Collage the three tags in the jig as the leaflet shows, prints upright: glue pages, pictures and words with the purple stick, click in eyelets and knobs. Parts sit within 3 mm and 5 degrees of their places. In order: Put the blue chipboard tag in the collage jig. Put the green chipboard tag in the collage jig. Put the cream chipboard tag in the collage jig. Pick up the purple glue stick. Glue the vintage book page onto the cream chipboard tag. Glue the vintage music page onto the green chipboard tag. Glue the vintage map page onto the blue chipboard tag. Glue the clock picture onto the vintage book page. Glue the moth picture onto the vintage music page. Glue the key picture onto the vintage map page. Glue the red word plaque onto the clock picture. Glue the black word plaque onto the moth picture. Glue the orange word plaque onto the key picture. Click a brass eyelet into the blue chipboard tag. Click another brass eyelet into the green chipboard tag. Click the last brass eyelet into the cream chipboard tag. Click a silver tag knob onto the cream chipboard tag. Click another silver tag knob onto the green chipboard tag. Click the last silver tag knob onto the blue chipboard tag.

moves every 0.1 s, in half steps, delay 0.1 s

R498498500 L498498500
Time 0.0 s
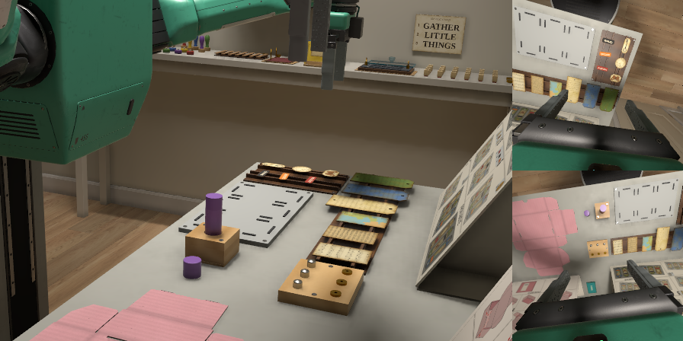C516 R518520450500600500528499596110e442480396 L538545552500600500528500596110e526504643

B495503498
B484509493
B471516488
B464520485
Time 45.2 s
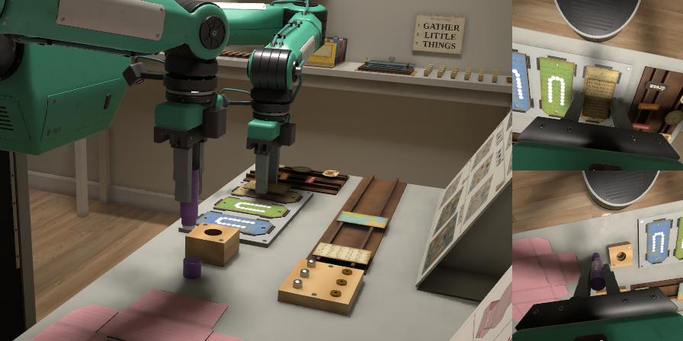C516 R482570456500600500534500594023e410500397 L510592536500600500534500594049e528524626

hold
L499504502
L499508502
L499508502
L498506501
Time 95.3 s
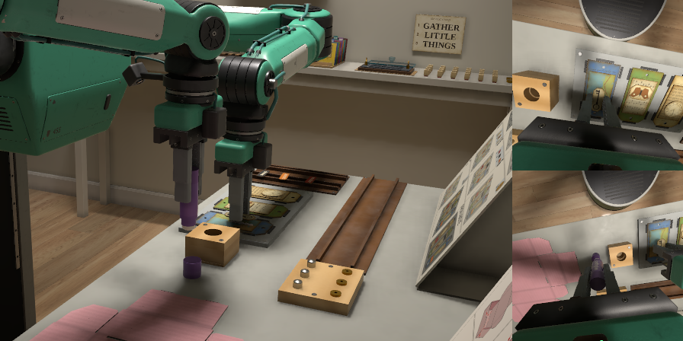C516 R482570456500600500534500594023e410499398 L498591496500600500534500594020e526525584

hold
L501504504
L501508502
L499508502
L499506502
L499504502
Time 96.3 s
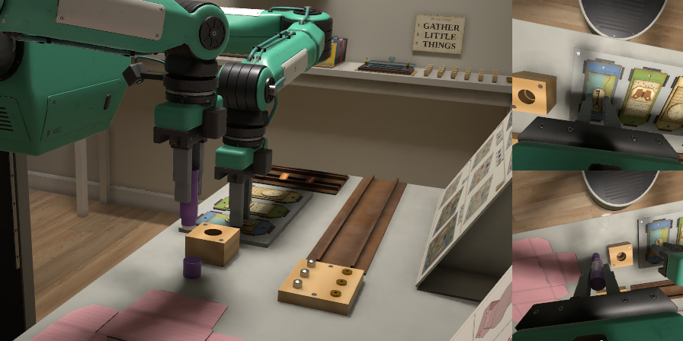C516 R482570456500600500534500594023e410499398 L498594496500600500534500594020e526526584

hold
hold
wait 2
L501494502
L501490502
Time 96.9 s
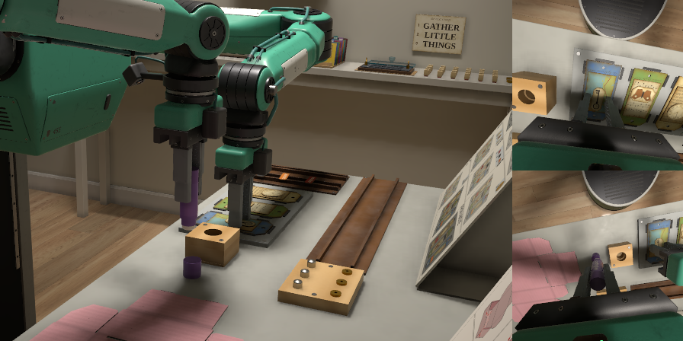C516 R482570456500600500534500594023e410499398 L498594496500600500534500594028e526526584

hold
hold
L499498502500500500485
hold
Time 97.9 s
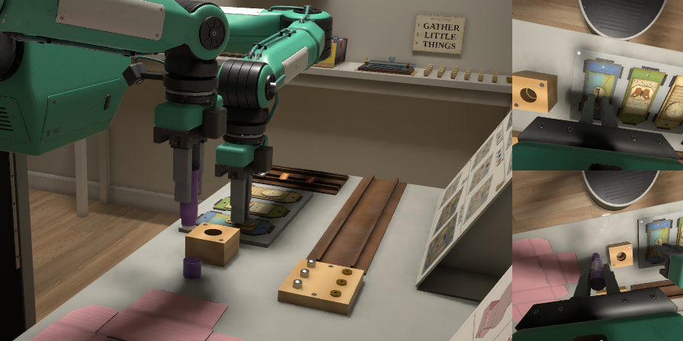C516 R482570456500600500534500594023e410499398 L498593496500600500534500594013e526526584

L499508502
hold
L499504502
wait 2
R503498518 L500488506
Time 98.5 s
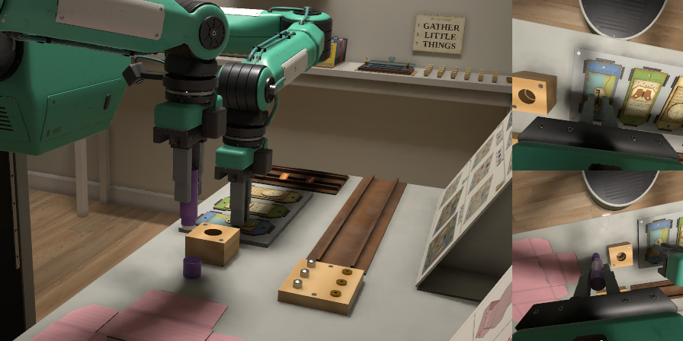C516 R482570456500600500534500594023e410499398 L498594496500600500534500594013e526527584

R507498536 L503472511500500500540
R512498555 L516468531499500498540
R518500572 L527476555499500498534e511480557
R522500587e582478542 L535486573
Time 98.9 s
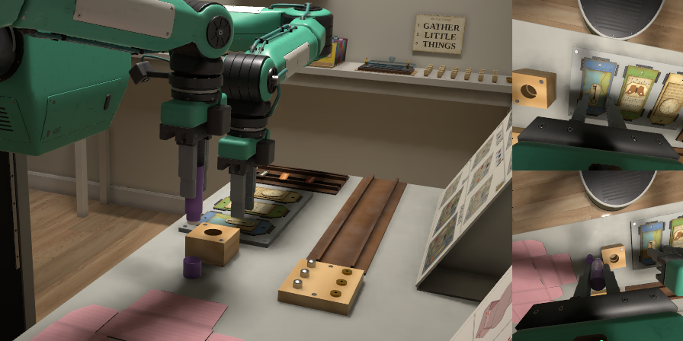C516 R484570465500600500534500594023e420497402 L501589501501600500534500594053e527523591

R527498596e590472550 L542492583
R527498603e594476555 L546496591
R527504603e591486560 L544500591
R526502599e585486566 L544496589
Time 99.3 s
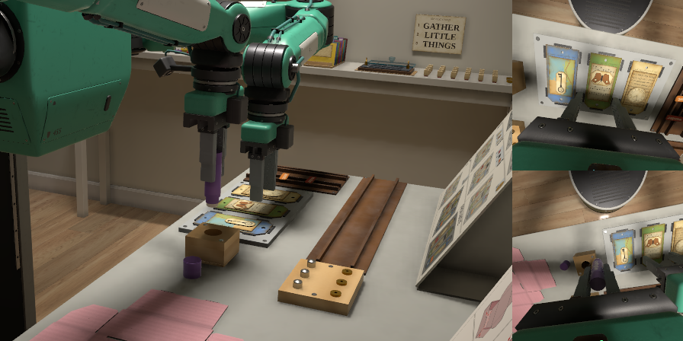C516 R489570483500600500534500594023e435492410 L509588517501600500534500594055e529521607

R526500601499500498500 L544496589
R526500601 L544496589
R526500601 L544496589
R526502601e569498584 L546496589
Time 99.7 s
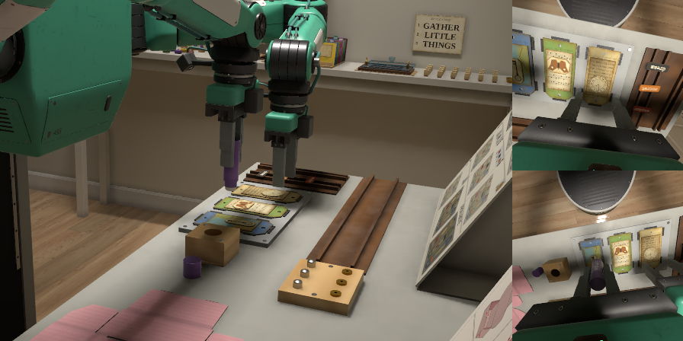C516 R496571508500600499534501594023e457490431 L520587539501600500534500594055e526522633

R528500600e564496587 L545498587
R528502600e560504586 L543496587
R525506595e553510584 L543496585
R520524580e545520574 L537496574
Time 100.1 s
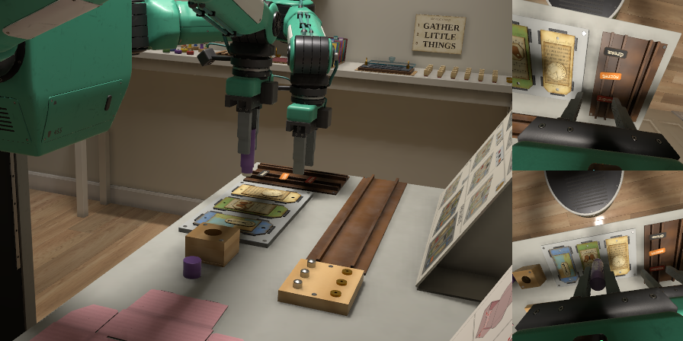C516 R502572531500600500534501594023e470489450 L530587558501600500534500594055e519522652

R516542560e538530557 L531496560
R508546533e526528538 L521498542
R502538514e517524520 L515498529
R499524502 L506496513
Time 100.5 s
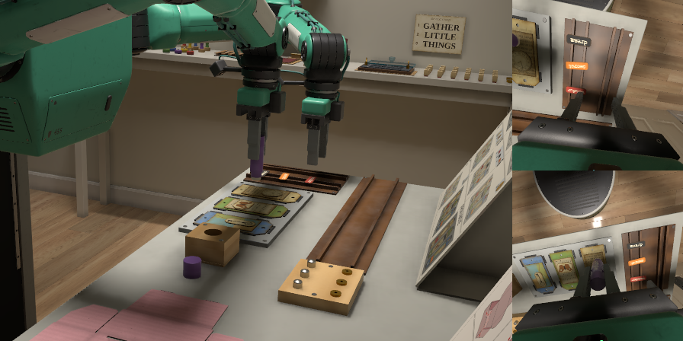C516 R505580542500600500534500594023e475493459 L536587570500600500534500594055e515522660

R497514497 L499496504
R493506485
R488504474
R486504469
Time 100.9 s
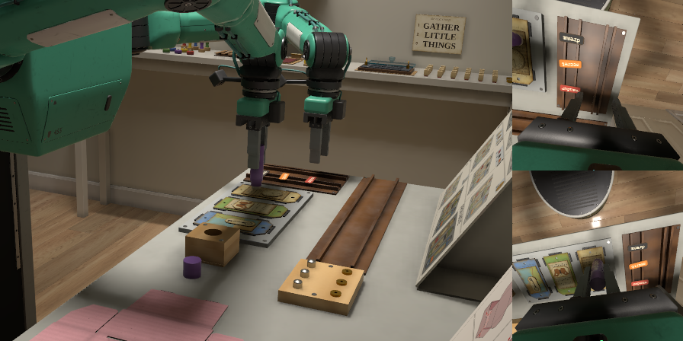C516 R504583541500600500534500594023e476495457 L537587572501600500534500594055e514522661

R486504469
R491504478
hold
hold
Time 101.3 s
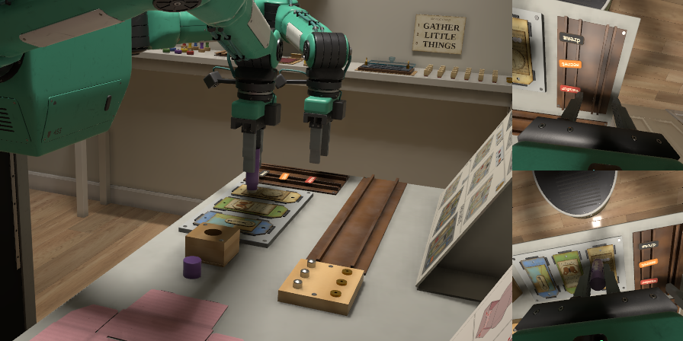C516 R503583537501600501534499594023e474495453 L537587572501600500534500594055e514522661

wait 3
L499498496
L498498494
hold
hold
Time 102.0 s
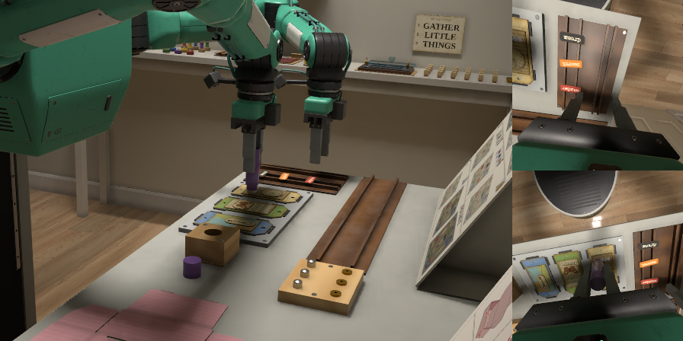C516 R503583537500600501534499594023e474495453 L537587571501600500534500594055e515522661

hold
R500492494
R504480486 L498498499
R512478469
R517486451 L497496497
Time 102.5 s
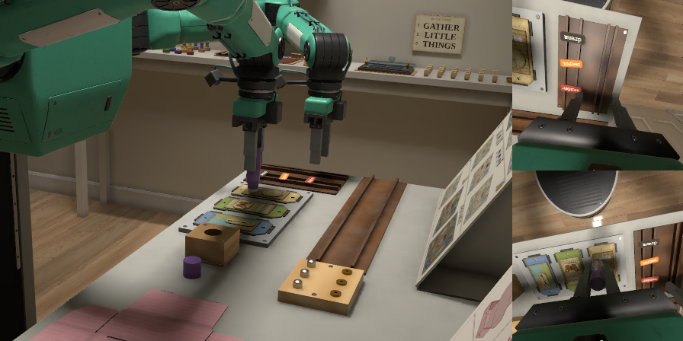C516 R504581535500600500534500594023e472494451 L537587571501600500534500594055e515522661

R521496439 L493498483
R521504439 L486502469
R517510451e487508472 L480504454
R509512466 L477504446
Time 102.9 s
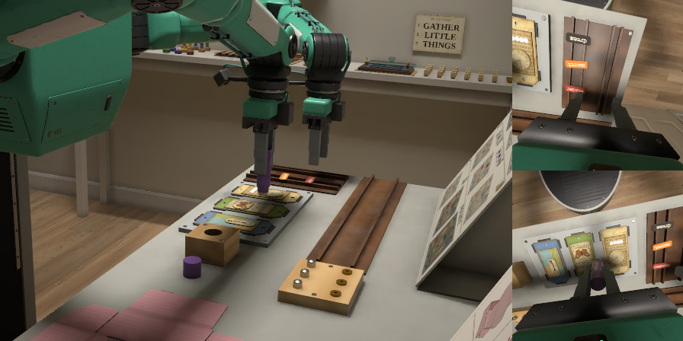C516 R508580524500600500534500594023e469495443 L536587568501600500534500594055e516523658

R503510482 L480504454
R498510492 L485504465
R494506487 L492500481
R489502476
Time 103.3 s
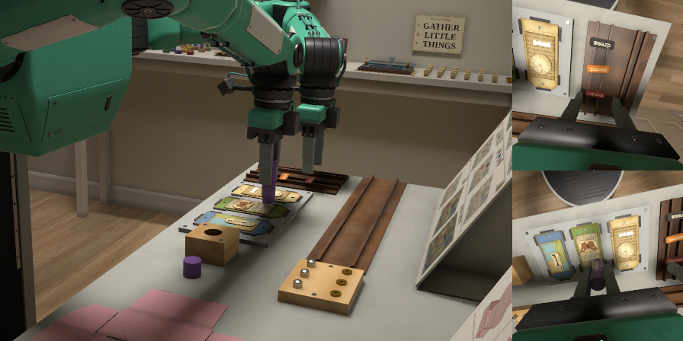C516 R510583519500600500534500594023e468496441 L532588558501600500534500594055e520523649

R484502469
R487502471
R492502481
hold
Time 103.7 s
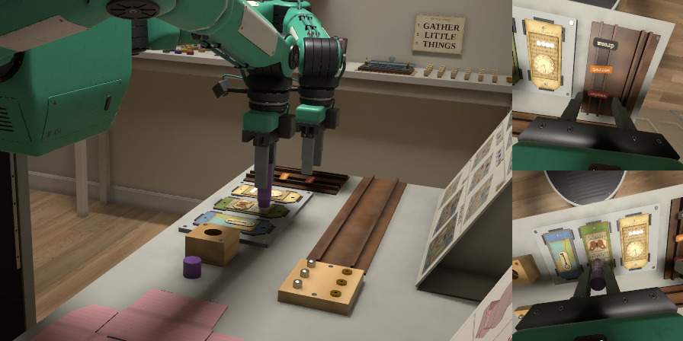C516 R508583513500600500534500594023e464497435 L532588557501600500534500594055e521523649

hold
hold
hold
R493490496 L498512499
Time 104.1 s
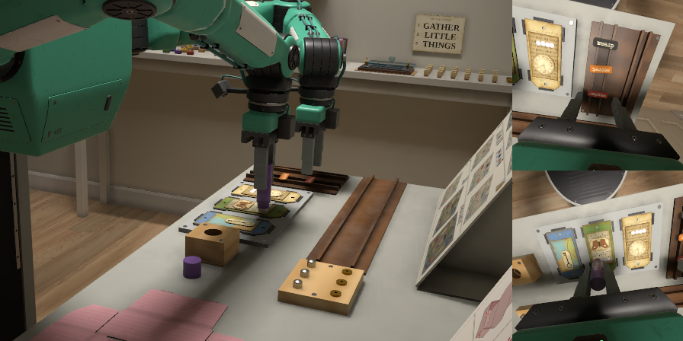C516 R508583513500600500534500594023e464497435 L532588557501600500534500594055e521523649

R486480494 L498524501
R467480487 L496524501
R447488476e470486471 L496518499
R439496470e464486465 L498510499
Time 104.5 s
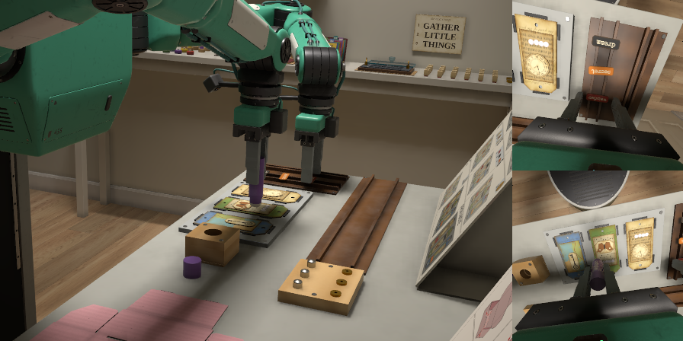C516 R503580510500600500534500594023e462495433 L532593558501600500534500594055e521525649

R439504470 L498502499500498500480
R451510477
R468512485
R483512493
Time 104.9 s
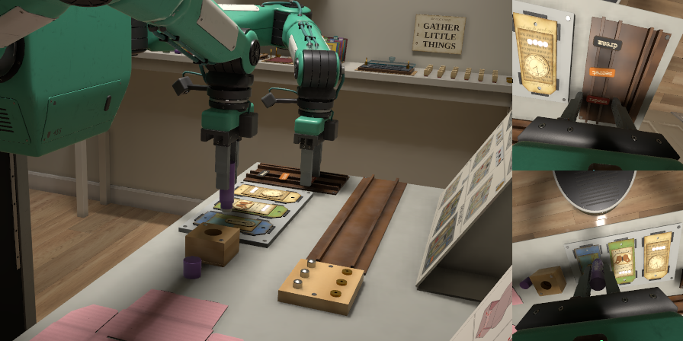C516 R492582505501600500534500594023e455493426 L532594557500600500533500594055e521526649

R493510496
R492506486
R488504474
R486504469
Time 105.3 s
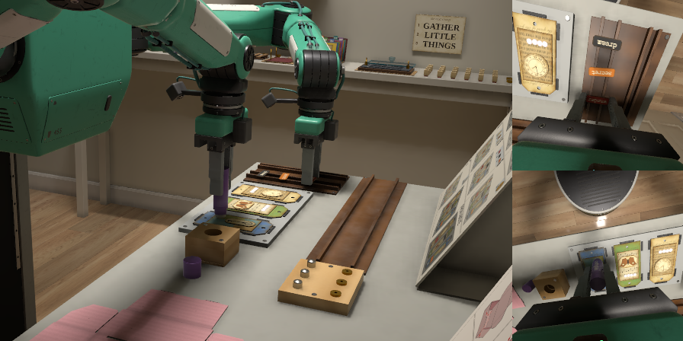C516 R490583502501600500534500594023e452494422 L532594557500600500533500594043e521526649

R487504471 L500500500500500500490
R492504481
L498498501
hold
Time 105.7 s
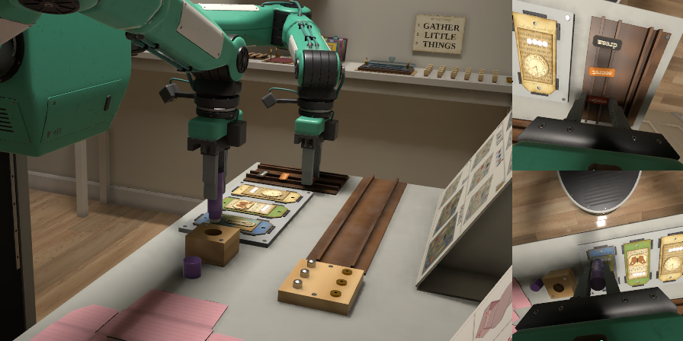C516 R488583498501600500534499594023e449495419 L532594557500600500533500594043e521526649

hold
R498488494 L498486499e501490496
R500472487e486486496 L493474496e505482494
R500460466e467482481 L474470485
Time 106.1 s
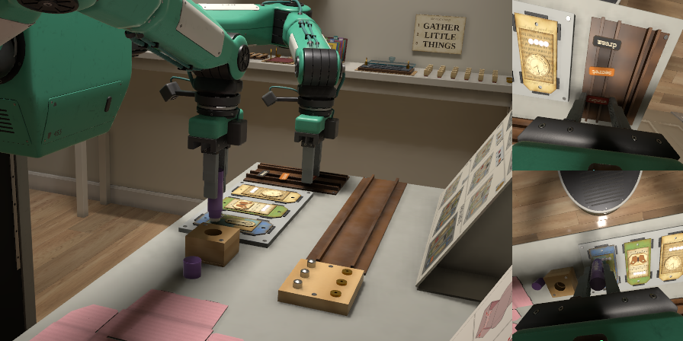C516 R489581496500600500534500594023e447493419 L531592557500600500533500594043e521524649

R500458444e447488462 L456474473
R499464421e434502453 L440486460
R500470410e429508452 L429494452
R501490414e440516460 L425498452
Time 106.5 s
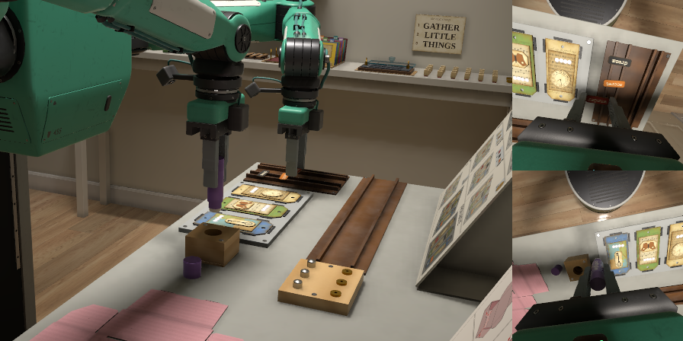C516 R489573483501600500534500594023e437492412 L522588551501600500533500594043e523522644

R499510429e455520468 L425500454
R498526459e480520483 L435504459501502502500
R500532485 L448508468
R500528500 L465512479
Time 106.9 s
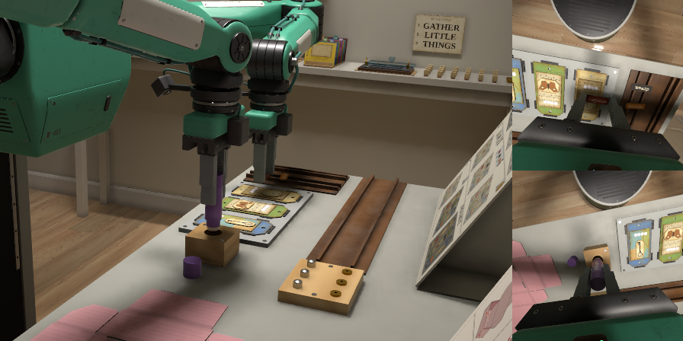C516 R489578470500600500534500594023e427497405 L506589540500600501534499594043e527523629

R499520502500500500500 L478514488498500501500
R497516503 L488508495
R499514502
R499508502
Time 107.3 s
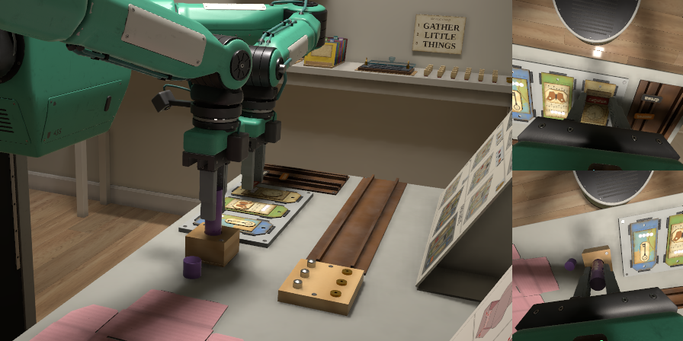C516 R489581470500600500534500594023e428499405 L503591538500600500534500594043e528524627

hold
hold
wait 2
L499500504
hold
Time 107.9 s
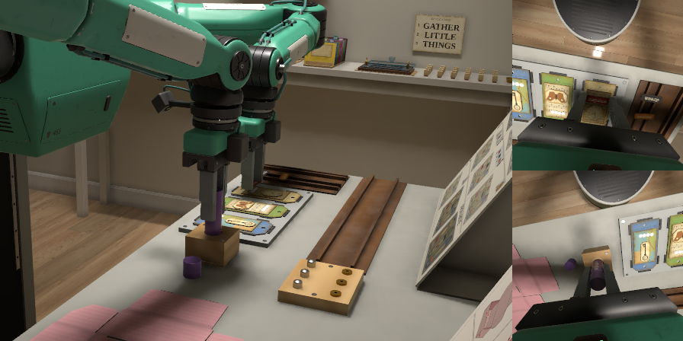C516 R489581470500600499534501594023e429499405 L503592538500600500534500594043e527524627

hold
L500498500
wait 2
R499500502 L500504500
R499494502500500500500 L500508500
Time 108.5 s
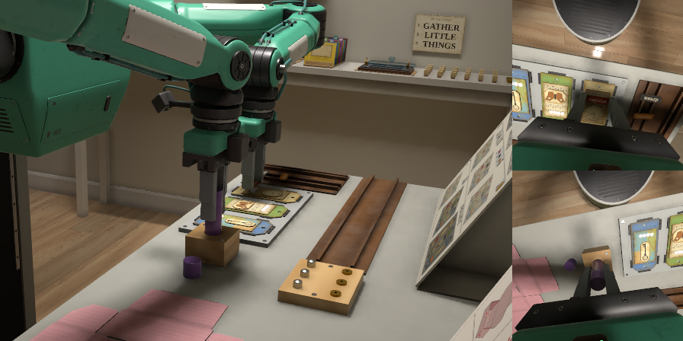C516 R489581470500600499534501594023e429499405 L503592538500600500534500594043e527525627

R499492502 L498508501
L499506502
R499502502 L499504502
R499510502 L498502501
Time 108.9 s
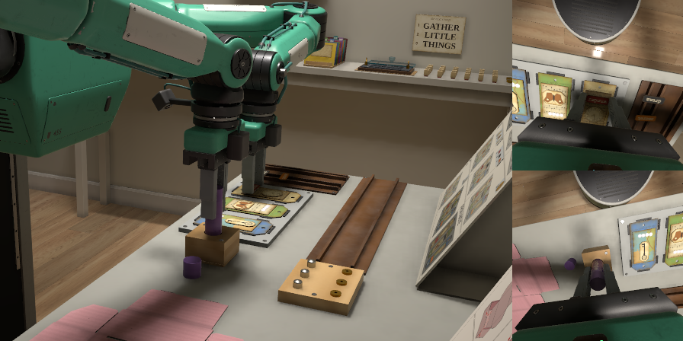C516 R489581470500600499534501594023e428498405 L503593538500600500534500594043e527525627

R498508501
R498502501 L499500502500500500510
L499498502500500500508
hold
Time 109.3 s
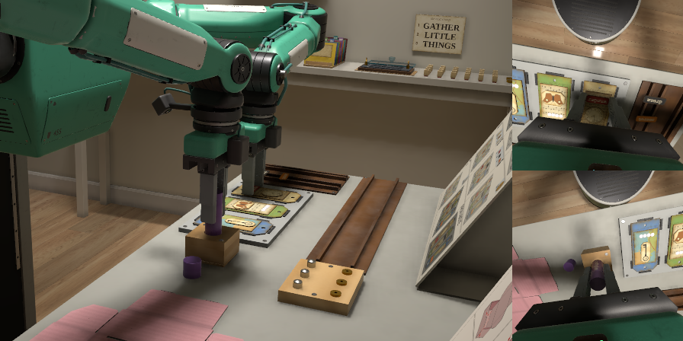C516 R489582470500600499534501594023e429499405 L503594538500600500534500594044e527526627

hold
L498500501
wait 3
R499502502 L499494502
R499506502502500499500 L499490502
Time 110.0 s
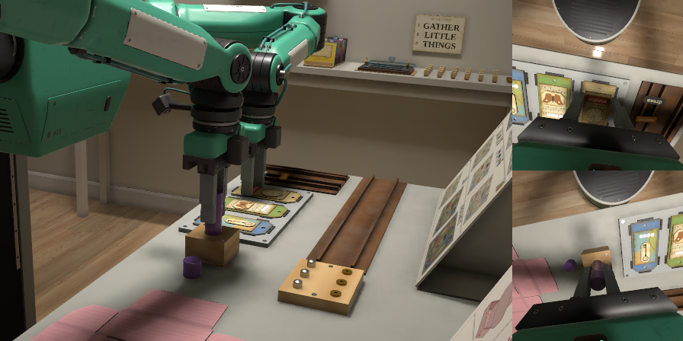C516 R489582470500600499534501594023e429499405 L503594538500600500534500594051e527526627

R498506501 L498492501
hold
hold
R499500502498500501517 L499498502499500498469
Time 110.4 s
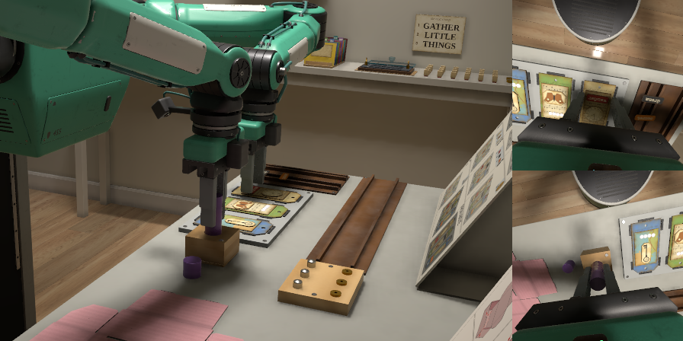C516 R489584470500600500534500594023e429500404 L503593538500600500534500594051e527525627

hold
R498498501500500500500 L498500501500500500500
hold
hold
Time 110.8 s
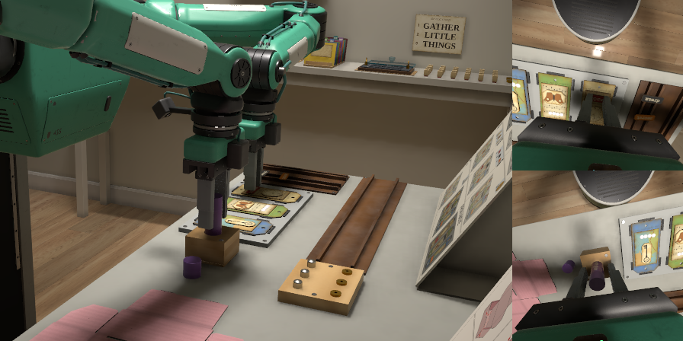C516 R489584470500600500534500594040e429500404 L503593538500600500534500594020e527525627

hold
L499502502
L499506502
L498508501
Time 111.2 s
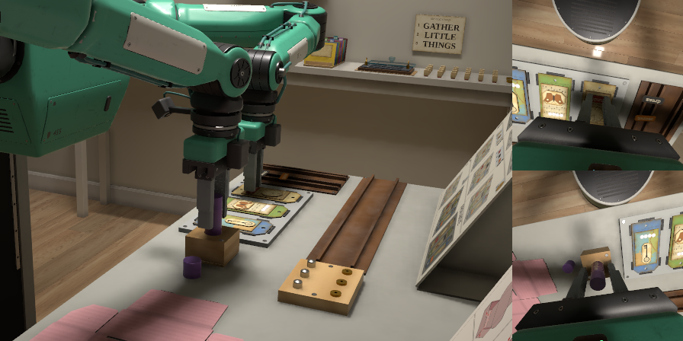C516 R489584470500600500534500594040e429500404 L503594538500600500534500594020e527526627

L500504500
hold
hold
L499488502
L500474508500500500535
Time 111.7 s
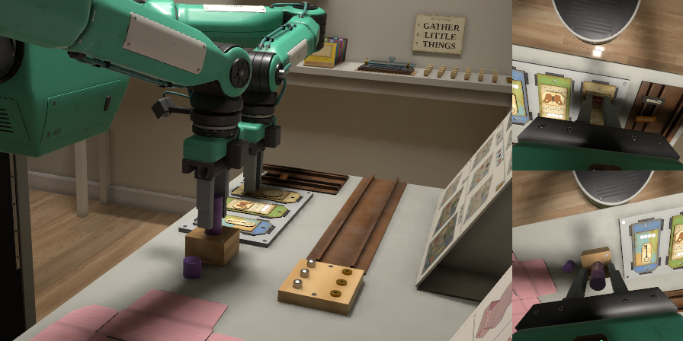C516 R489584470500600500534500594040e429500404 L503594538500600500534500594020e527526627

L505470530
L510476553e486484557
L514488573e479488582
L515496583
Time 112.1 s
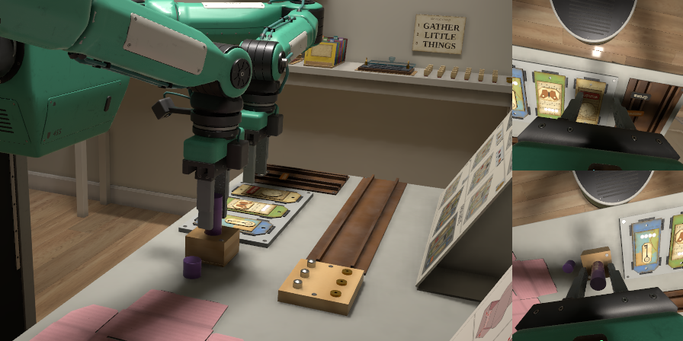C516 R489584470500600500534500594040e429500404 L505588546500600500534500594055e524522639

L516498579
L513498565
L508500548
L504500532
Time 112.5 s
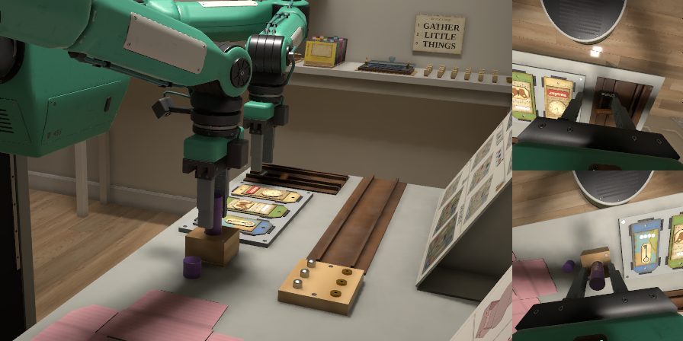C516 R489584470500600500534500594040e429500404 L508588561500600500534500594055e519523652

L500498515
L499498504
hold
hold
hold
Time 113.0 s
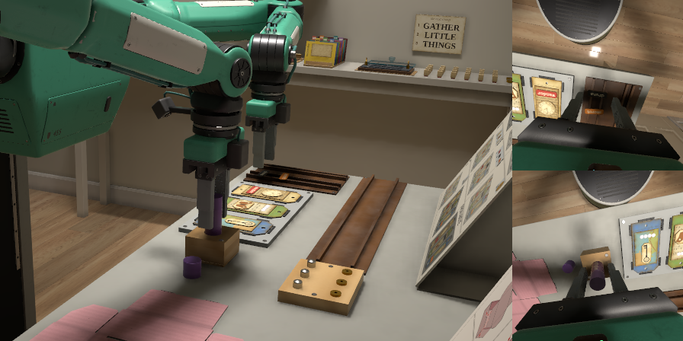C516 R489584470500600500534500594040e429500404 L509588565500600500534500594055e517523657

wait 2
L498512501
L498524499
L498526499
L498520501
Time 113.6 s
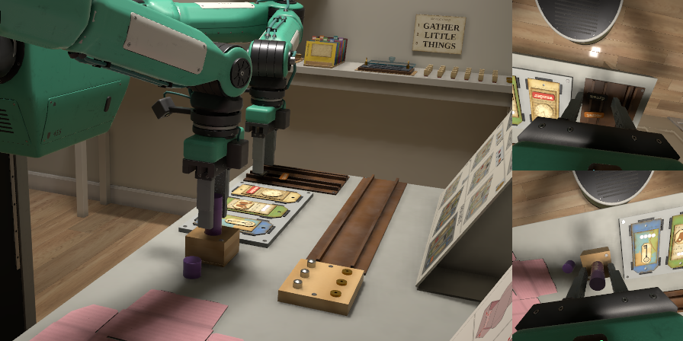C516 R489584470500600500534500594040e429500404 L509592565500600500534500594055e517525656

L498510501
hold
hold
L498498501500500500480
hold
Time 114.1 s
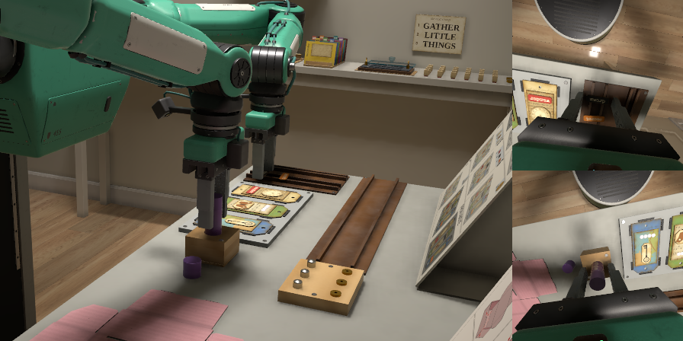C516 R489584470500600500534500594040e429500405 L509594565500600500534500594055e517526656

hold
hold
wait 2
L498486499
L498472492e504484493
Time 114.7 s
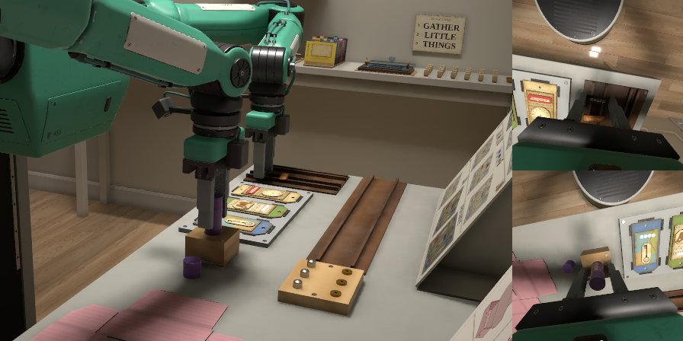C516 R489584470500600500534500594040e429500405 L509594565500600500534500594043e517526656

Re505494503 L499470469e514480469
L498478444e528484439
L497488420
L497496407
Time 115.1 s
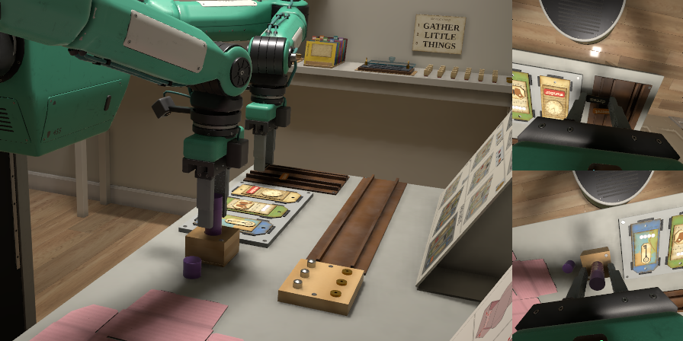C516 R489584471500600500534500594040e429499405 L509589558500600500534500594043e520522649

L498496402
L498498402
L496498403e518502401
L496500405e512502400
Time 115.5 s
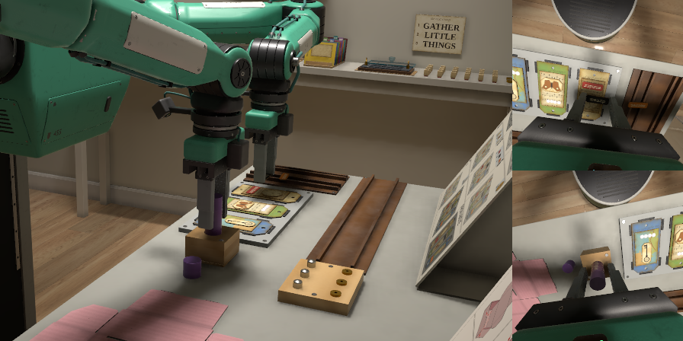C516 R489584470500600500534500594040e429499405 L508588534500600501534499594043e528523621

L498504417e506502415
L496508432
L497512455
L500512473
